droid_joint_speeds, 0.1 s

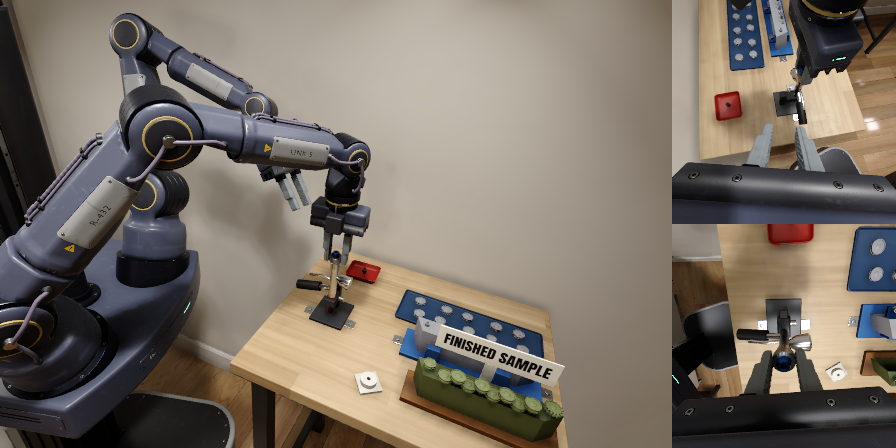R joints -45 56 -13 59 -5 77 140, 499 111 172, 0 0 -100, 98 -21 0, 27. L joints -3 -11 -2 123 -2 38 146, 399 208 239, 50 -30 -81, -51 -86 0, 27. Torso joints 487. Base. Camera 535 -544 606, -6 88 -48, 99 11 9

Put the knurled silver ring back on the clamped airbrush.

[-0.10, 0.03, -0.23, 0.00, 0.19, 0.00, 0.96, 1.00, 0.00, 0.00, 0.00, 0.00, 0.00, 0.00, 0.00, 0.76, 0.000, 0.000, 0.000, 0.00]
